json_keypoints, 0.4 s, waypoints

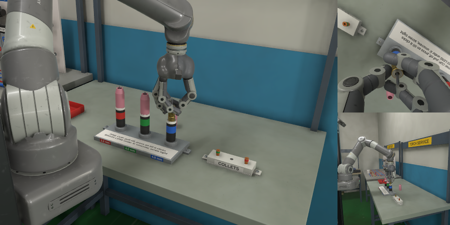R 517 10 148, 1 0 -100, -66 75 0, 19, tips 0 -15 175, 30 -10 169, 0 28 179, -30 -8 169. Camera -243 -601 570, 70 58 -41, 65 -76 3
{"arm": {"points": [516.4, 9.9, 267.5, 530.1, -4.3, 147.5, 504.2, 25.2, 147.5], "thumb": [0.0, -14.8, 174.7], "index": [30.3, -9.7, 169.2], "middle": [0.0, 27.7, 178.8], "ring": [-30.3, -8.2, 169.3]}}

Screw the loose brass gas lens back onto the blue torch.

{"arm": {"points": [514.8, 13.8, 306.8, 538.7, -12.7, 186.6, 490.0, 41.5, 187.1], "thumb": [0.0, -37.3, 175.4], "index": [30.3, 28.1, 177.0], "middle": [0.0, 43.8, 178.9], "ring": [-30.3, 25.6, 177.0]}}
